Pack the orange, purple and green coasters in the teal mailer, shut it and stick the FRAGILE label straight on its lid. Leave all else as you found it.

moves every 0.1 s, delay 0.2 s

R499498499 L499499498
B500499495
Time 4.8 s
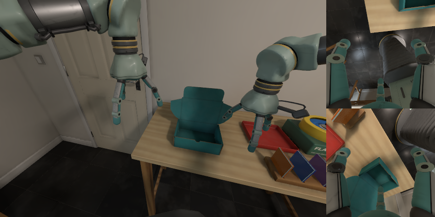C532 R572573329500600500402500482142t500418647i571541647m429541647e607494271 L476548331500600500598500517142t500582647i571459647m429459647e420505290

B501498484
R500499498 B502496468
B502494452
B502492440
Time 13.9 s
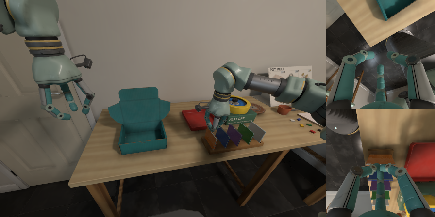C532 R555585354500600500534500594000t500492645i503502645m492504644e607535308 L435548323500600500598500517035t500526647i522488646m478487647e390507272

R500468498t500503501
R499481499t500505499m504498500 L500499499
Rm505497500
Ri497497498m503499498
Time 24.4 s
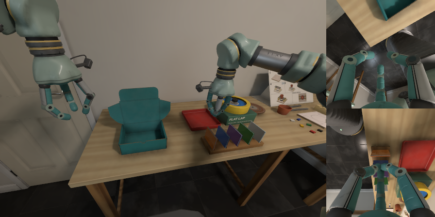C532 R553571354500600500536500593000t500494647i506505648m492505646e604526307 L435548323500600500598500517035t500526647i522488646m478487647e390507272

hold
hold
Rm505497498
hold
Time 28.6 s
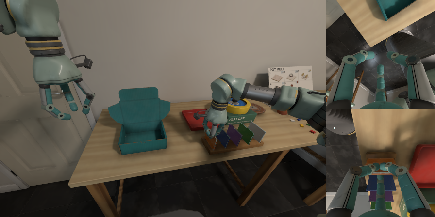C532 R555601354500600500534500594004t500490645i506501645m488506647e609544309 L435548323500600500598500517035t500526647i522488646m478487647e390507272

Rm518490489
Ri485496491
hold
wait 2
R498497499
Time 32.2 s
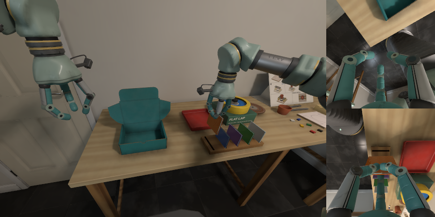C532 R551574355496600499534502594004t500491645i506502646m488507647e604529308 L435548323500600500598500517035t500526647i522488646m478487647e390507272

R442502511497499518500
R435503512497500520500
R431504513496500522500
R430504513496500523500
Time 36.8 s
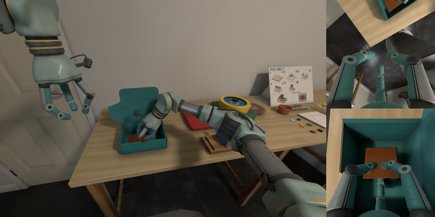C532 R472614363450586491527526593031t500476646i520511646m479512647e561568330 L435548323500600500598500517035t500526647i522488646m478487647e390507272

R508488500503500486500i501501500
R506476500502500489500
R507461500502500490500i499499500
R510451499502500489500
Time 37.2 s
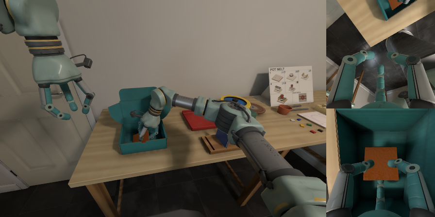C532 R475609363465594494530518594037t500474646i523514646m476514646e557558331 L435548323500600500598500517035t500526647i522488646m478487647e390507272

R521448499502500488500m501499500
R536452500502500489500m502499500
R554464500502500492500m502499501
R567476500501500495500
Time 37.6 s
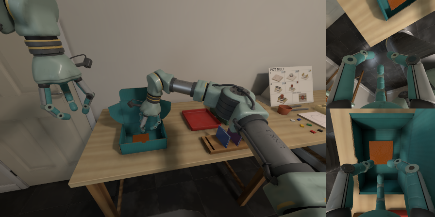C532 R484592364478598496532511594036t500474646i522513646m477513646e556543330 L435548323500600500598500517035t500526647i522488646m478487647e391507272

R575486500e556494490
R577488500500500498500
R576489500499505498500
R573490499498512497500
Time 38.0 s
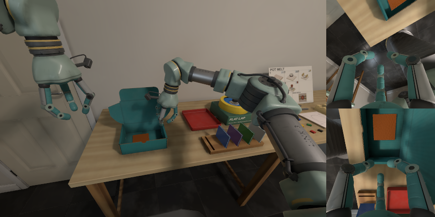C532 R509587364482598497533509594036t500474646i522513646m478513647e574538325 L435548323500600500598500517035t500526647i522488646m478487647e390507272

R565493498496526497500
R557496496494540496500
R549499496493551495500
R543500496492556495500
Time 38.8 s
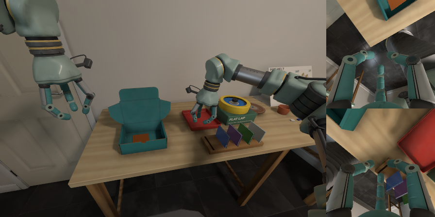C532 R545586363488599498596512524035t500474646i522513646m478513647e601538314 L435548323500600500598500517035t500526647i522488646m478487647e390507272

R539500496495558496500
R539500496495558496500
R539500496496557496500
R538501496497558496500
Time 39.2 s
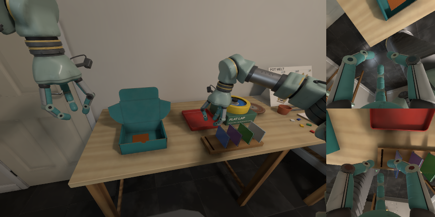C532 R560586362491600499589507454035t500474646i522513646m478513647e608540309 L435548323500600500598500517035t500526647i522488646m478487647e390507272

R538501496497558496500
R538501496498557496500
R538500496498556497500
R535500496499553497500
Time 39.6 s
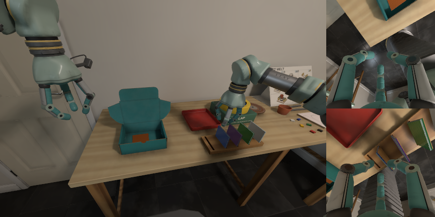C532 R574587361496600500537501407035t500474646i522513646m478513647e615542304 L435548323500600500598500517035t500526647i522488646m478487647e390507272

R530502496499546497500
R524506497499538497500
R516512498500526498500
R509516498500515499500
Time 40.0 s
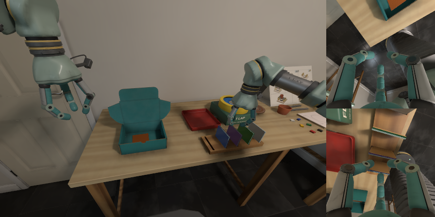C532 R586589360499600500474500403035t500474646i522513646m478513647e619544300 L435548323500600500598500517035t500526647i522488646m478487647e390507272

R504512498
R501505498500502500500
hold
hold
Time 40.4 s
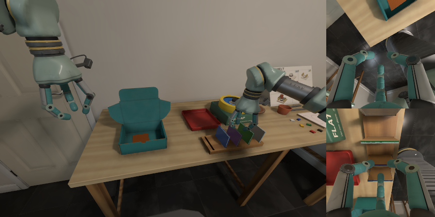C532 R588593360500600500466500406035t500474646i522513646m478513647e620547298 L435548323500600500598500517035t500526647i522488646m478487647e390507272

hold
hold
hold
R498498499
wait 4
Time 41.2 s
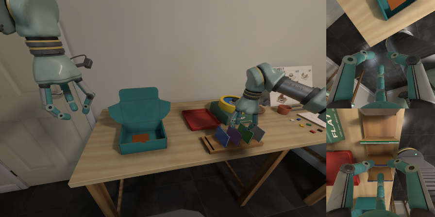C532 R588593360500600500466500406035t500474646i522513646m478513647e620547299 L435548323500600500598500517035t500526647i522488646m478487647e390507272

R499506499t500504501i497498501m505497500
R499513499
R499518499t500505500i496497500m505497500
R500516499t500506500i495497500m505497500
R500512499t500506500i495497500m505497500
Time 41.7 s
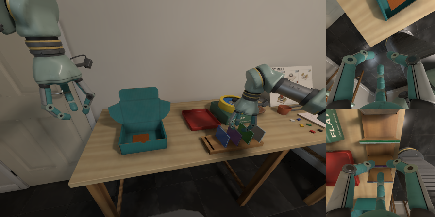C532 R588597360500600500466500406027t500479647i520511647m482510647e621549299 L435548323500600500598500517035t500526647i522488646m478487647e390507272

R500507498t500506500i495497500m505497500
R499503498t500506500i495497500m505497500
Rt500506500i495497500m505497500
R499499499t500500499i495497499m501499499
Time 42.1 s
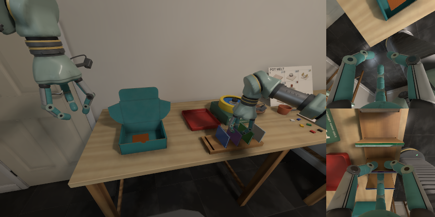C532 R588601360500600500466500406014t500486647i514508647m487507647e621551298 L435548323500600500598500517035t500526647i522488646m478487647e390507272

Ri494497499
Ri494497499
hold
Ri494497499
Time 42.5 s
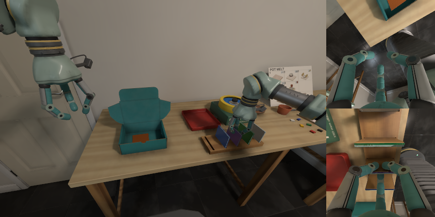C532 R588601360500600500466500406011t500486646i510505647m487507647e621551298 L435548323500600500598500517035t500526647i522488646m478487647e390507272

Rt500502499i495498497m505497497
Rt500507497i489495493m512494494
R499498499t500511494i484492489m517491490
R499495499t500511495i484493490m518491490
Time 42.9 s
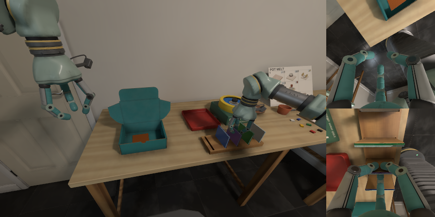C532 R588601360500600500466500406007t500488645i507502646m487506647e621551298 L435548323500600500598500517035t500526647i522488646m478487647e390507272

R499492498
R499484498t500509496i485495491m518491490
R499477498
R499466499
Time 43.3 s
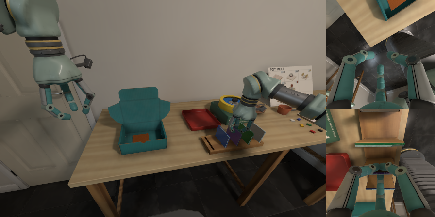C532 R588600360500600500466500406004t500490645i506501645m488506646e621550298 L435548323500600500598500517035t500526647i522488646m478487647e390507272

R499458499
R499450499
R499449498
R499455498
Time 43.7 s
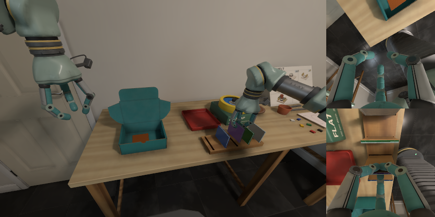C532 R588586360499600500466500406004t500490645i506501645m488506647e619544299 L435548323500600500598500517035t500526647i522488646m478487647e390507272

R499466498
R499480499
Ri485496491m517490489
hold
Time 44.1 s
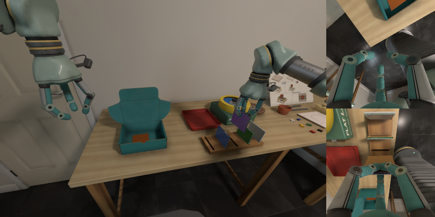C532 R588573360499600500466500406004t500490645i506501645m488506647e617536299 L435548323500600500598500517035t500526647i522488646m478487647e390507272

hold
R495498499500494500500
R490497499501487500500
R483497499501477501500
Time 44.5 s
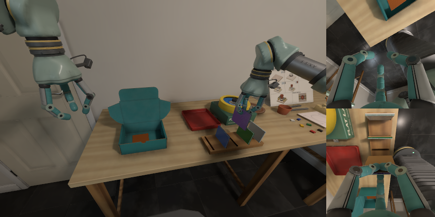C532 R588573360500600500467500406004t500490645i506501645m488506647e616536299 L435548323500600500598500517035t500526647i522488646m478487647e390507272

R477498500501469502500
R471498500501459502500
R466498501501452502500
R462498501501446503500i485497491m518489488
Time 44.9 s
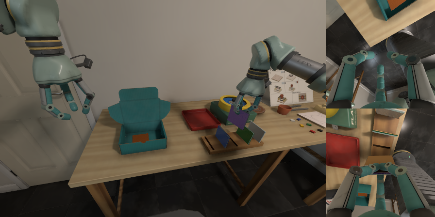C532 R581573361498600500502500400004t500490645i506501645m488506647e614535301 L435548323500600500598500517035t500526647i522488646m478487647e390507272

R460498501502443503500
R459498501503440504500e481498516
R458498501503440504500
R458498501504440504500
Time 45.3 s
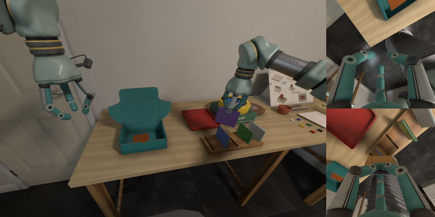C532 R569573361495600500558503418004t500490645i506501645m488506647e609532306 L435548323500600500598500517035t500526647i522488646m478487647e390507272

R458498502505440504500
R459497502506440504500
R459497502506440504500i484498492m517490489
R459498501506440504500
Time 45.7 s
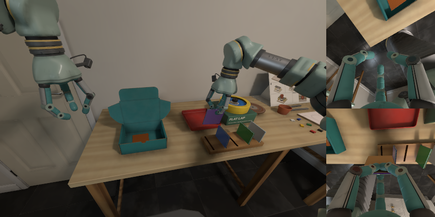C532 R554573362491600499598509480004t500490645i506501645m488506647e602531311 L435548323500600500598500517035t500526647i522488646m478487647e390507272

R458498501507440505500
R458498501508441505500
R457498502508442506500
R451501502508449510500
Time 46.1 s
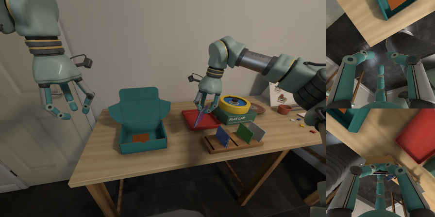C532 R537572364486599498580512559004t500490645i506501645m488506647e593529315 L435548323500600500598500517035t500526647i522488646m478487647e390507272

R443503503506457516500
R436507503503473523500
R432510503499487528500
R432512502497497529500
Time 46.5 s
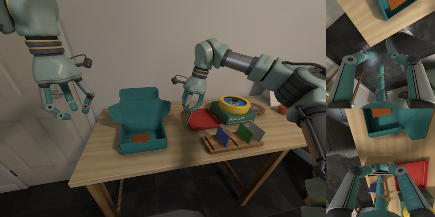C532 R517573365471596495534516593004t500490645i506501646m488506647e585533321 L435548323500600500598500517035t500526647i522488646m478487647e390507272

R435513500496500527500
R438514497496501523500
R440516494496501520500
R444517492497501516500
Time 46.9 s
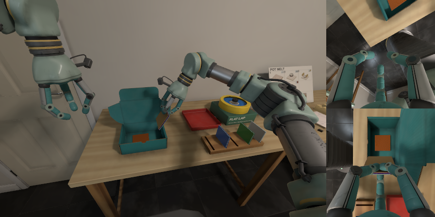C532 R493578365442581489523529593004t500490645i506501646m488506647e578548326 L435548323500600500598500517035t500526647i522488646m478487647e390507271

R449517491498500513500
R459513492498500510500
R470510493499500507500
R483505496t500507496i484499491m518489488
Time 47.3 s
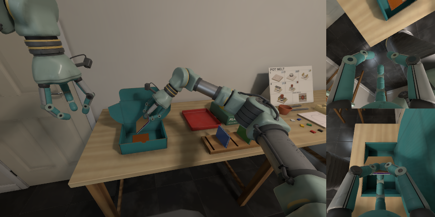C532 R475584363430571487518535592004t500490645i506501646m488506647e570559329 L435548323500600500598500517035t500526647i522488646m478487647e390507271

R494502497500501502500
Rt500508495i486494490m518491489
R501498499
hold
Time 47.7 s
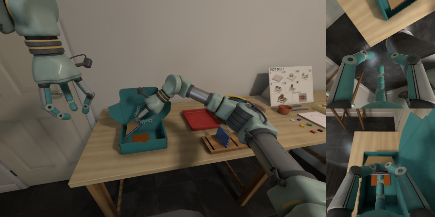C532 R469586362427567487517537591004t500490645i506501645m488506647e568562330 L435548323500600500598500517035t500526647i522488646m478487647e390507271

hold
R499508498
R497519498
R495532497
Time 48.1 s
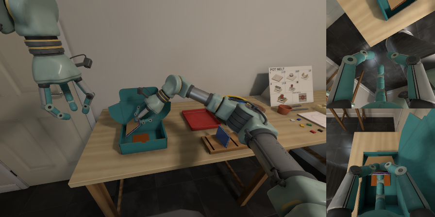C532 R469586362427567487517537591004t500490644i506500645m488506646e568562330 L435548323500600500598500517035t500526647i522488646m478487647e390507272

R495537497
R498536498500499499500
R503532499501500497500i485495491m517490490
R508525501501500495500
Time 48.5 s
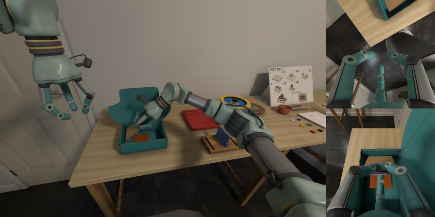C532 R467599362427567486517537591004t500490644i506500645m488506646e567569329 L435548323500600500598500517035t500526647i522488646m478487647e390507272

R511521501502500493500
R511517501502500491500
R509513500502500491500
R505508499501500493500m518491489
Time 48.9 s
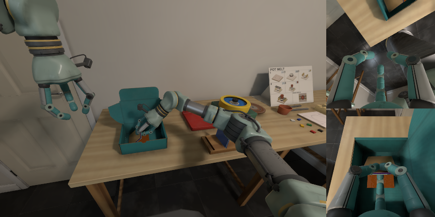C532 R470608363432573488520534592004t500490644i506500645m487506647e567571329 L435548323500600500598500517035t500526647i522488646m478487647e390507272

R502504499
hold
hold
hold
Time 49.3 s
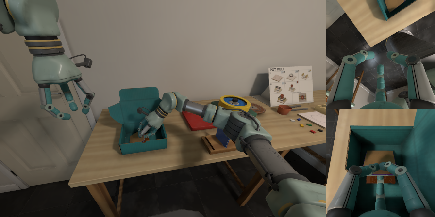C532 R471610363437576488522532592005t500490644i507499645m486507648e567569330 L435548323500600500598500517035t500526647i522488646m478487647e390507272

R502501499501500495500t500506497i488497493m517491490
R503501499502500490500t500497500i499503498m507497495
R505501500503500485500t500488502i511510501m496503498
R507501500503500483500t500485502i515513502m493505498
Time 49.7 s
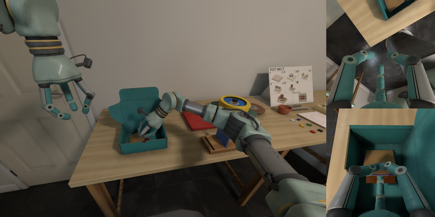C532 R472610363439578488522531592006t500490644i507499645m486507648e565568330 L435548323500600500598500517035t500526647i522488646m478487647e390507272

R509500501503500483500t500487502i516514503m492505499
R510497501503500484500t500494501i511510502m493504500
R508487500503500486500i503503501
R507475500503500488500t500501500m499501500
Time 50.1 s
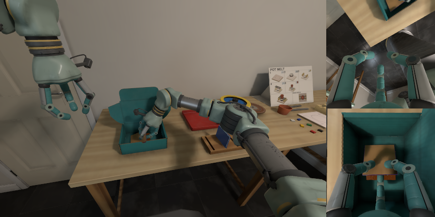C532 R475612363457590492528522593036t500474647i523513647m478513646e560559331 L435548323500600500598500517035t500526647i522488646m478487647e390507272

R508459499503500488500t500501500i498498500m501499500
R515450500503500487500m502499500
R531450499502500488500
R549458500502500490500
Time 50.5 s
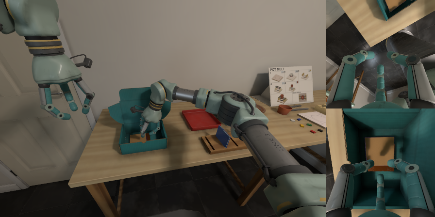C532 R479600364472596495531514594036t500475647i522513647m477513646e556546330 L435548323500600500598500517035t500526647i522488646m478487647e390507271

R566471500501500494500e543480491
R576480500500500496500e555490488
R580486499500501498500
R580488499499504498500
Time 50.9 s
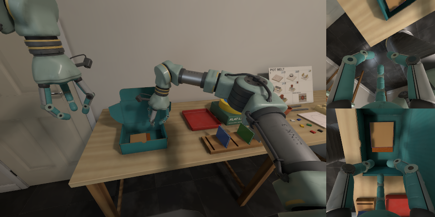C532 R496589364481598497532509594035t500475647i522513647m478513646e569536327 L435548323500600500598500517035t500526647i522488646m478487647e390507272

R576490498498516497500
R572493498495530496500
R565496498493544495500
R558499498492553495500
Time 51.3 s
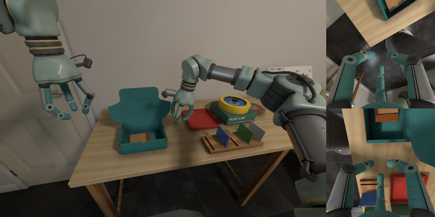C532 R527585364483599498548510587035t500475647i522513647m478513646e589535319 L435548323500600500598500517035t500526647i522488646m478487647e390507272

R553500498492558495500
R551501498493560495500
R551500498494561495500
R551500497494561496500
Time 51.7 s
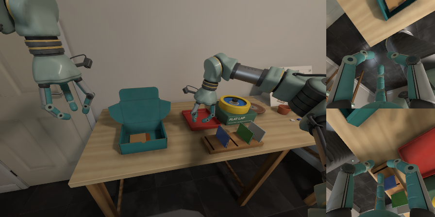C532 R547585364487599498593513536035t500475647i522513647m478513646e601536313 L435548323500600500598500517035t500526647i522488646m478487647e390507272

R551500497494561496500
R551501498495560496500
R551501498496560496500
R551500498496561496500
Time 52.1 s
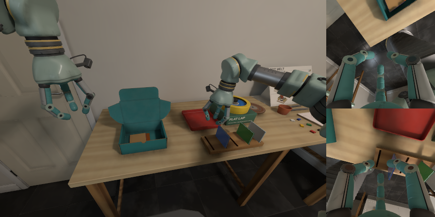C532 R566586364491600499592508462035t500475647i522513647m478513646e610538306 L435548323500600500598500517035t500526647i522488646m478487647e390507272

R550500497497561496500
R550500497497561496500
R549500497498559496500
R546500498499556496500
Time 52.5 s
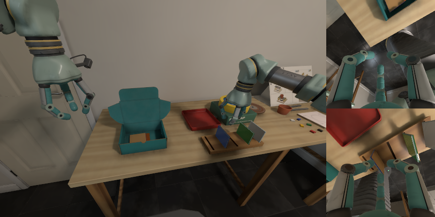C532 R584587363495600500541502409035t500475647i522513647m478513646e617540300 L435548323500600500598500517035t500526647i522488646m478487647e390507272

R540502498499548497500
R532505498500540498500
R522512498500527498500
R513516498500516498500
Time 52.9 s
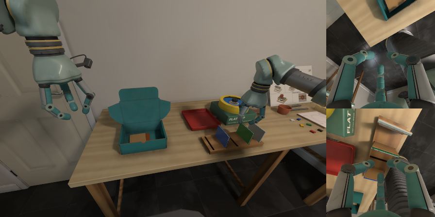C532 R599588363498600500480500402035t500475647i522513647m478513646e621542297 L435548323500600500598500517035t500526647i522488646m478487647e390507272

R505513498500507499500
hold
R499500499
R499498499500500500500
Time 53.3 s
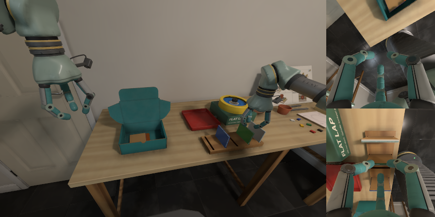C532 R603593363500600500466500406035t500475647i522513647m478513646e622545295 L435548323500600500598500517035t500526647i522488646m478487647e390507272

hold
R499500499t500504500i496498500m503498500
R499506499t500505500i495497500m504498500
R499513499t500505500i495497500m504498500
R500517499t500505500i495497500m504498500
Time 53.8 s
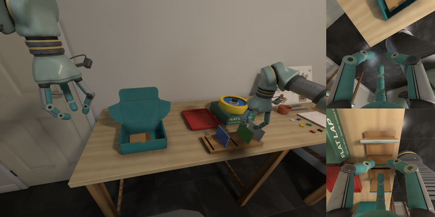C532 R603594363500600500466500406028t500479647i519511647m481511646e622546296 L435548323500600500598500517035t500526647i522488646m478487647e390507272

R500516499t500505500i495497500m504498500
R500511499t500505500i495497500m504498500
R499507498t500505500i495497500m504498500
Rt500505500i495497500m504497500
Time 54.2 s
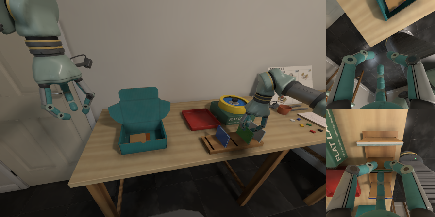C532 R603600363500600500466500406017t500484647i514508647m484509647e623549295 L435548323500600500598500517035t500526647i522488646m478487647e390507272

Rt500505500i495497499m504497500
R499498499t500505500i494497499m500499500
Rt500500499i494497499m500500499
Ri494498499m500500499
